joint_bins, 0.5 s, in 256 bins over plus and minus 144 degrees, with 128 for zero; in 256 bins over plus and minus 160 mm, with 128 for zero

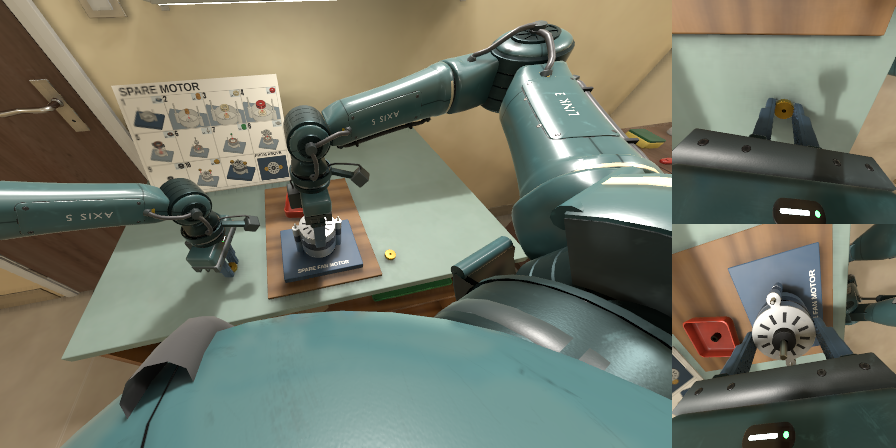R joints 103 43 -108 119 -87 78 1, 386 -155 107, 1 -1 -100, -96 29 -1, 77. L joints 101 13 -124 93 -79 58 134, 446 46 15, 0 1 -100, -87 49 0, 24. Torso joints 376. Base. Head -29 50. Camera 96 -38 480, 56 -32 -76, -49 -87 0

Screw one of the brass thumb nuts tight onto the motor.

128 128 128 128 128 128 128 226 128 128 128 128 128 128 128 1 128 128 128 128 128 128
